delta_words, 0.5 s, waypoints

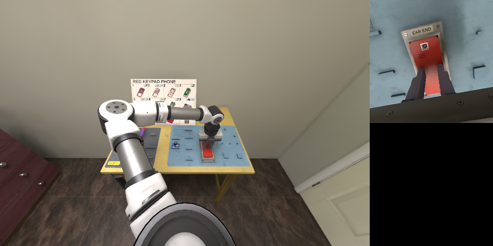R 125 557 410, 0 100 1, 100 0 0, 24. Base. Head 0 43. Camera 594, 0 68 73, 100 0 0

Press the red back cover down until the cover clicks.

R down 22 tipaway 0 B500500500
